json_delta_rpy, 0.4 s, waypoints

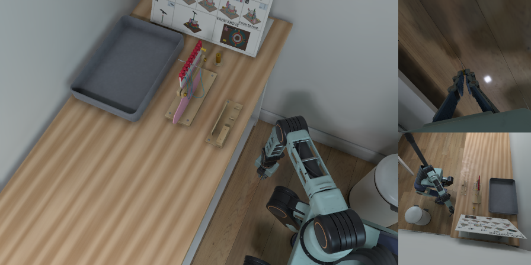R 292 -332 89, 1 -1 -100, -96 29 -1, 7. Base. Camera 262 346 1825, 22 -39 -89, -90 -44 -3

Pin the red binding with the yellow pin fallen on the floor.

{"arm": {"position": {"x": 22.3, "y": -6.2, "z": 66.9}, "rotation": {"roll": 0.3, "pitch": 0.2, "yaw": -22.4}, "grip": 0.00}, "base": {"forward": 0.1, "left": -0.1, "turn_left": 0.0}}
